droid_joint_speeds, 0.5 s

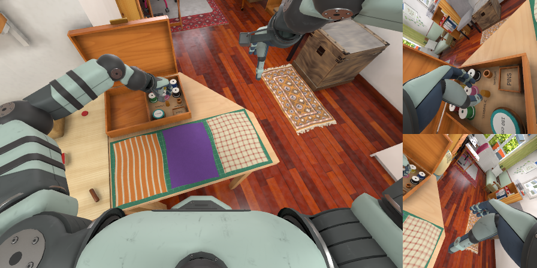R joints 151 30 58 112 65 -12 -12, 489 -145 1067, 0 0 -100, 100 0 0, 81, tips 13 -10 103, 18 89 104, 3 90 105, -11 90 102. L joints 84 42 96 91 56 18 -73, 582 151 826, 0 0 -100, -90 43 0, 27, tips 13 -20 104, 20 -59 105, 6 -59 106, -9 -33 56. Torso joints 650. Base. Head 0 62. Camera 118 0 1364, 47 0 -89, 0 -100 0

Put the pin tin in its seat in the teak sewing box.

[0.00, 0.00, 0.00, 0.00, 0.00, 0.00, 0.00, 0.00, 0.000, 0.000, 0.000, 0.000, 0.000, 0.000, 0.000, 0.000, 0.000, 0.000, 0.000, 0.000, 0.01, 0.17, 0.02, 0.14, 0.05, 0.02, 0.08, 0.51, 0.000, 0.016, 0.000, 0.000, -0.014, 0.000, 0.000, -0.014, 0.000, 0.000, 0.000, 0.000, 0.000, 0.000, 0.000, 0.000, 0.00, 0.00]
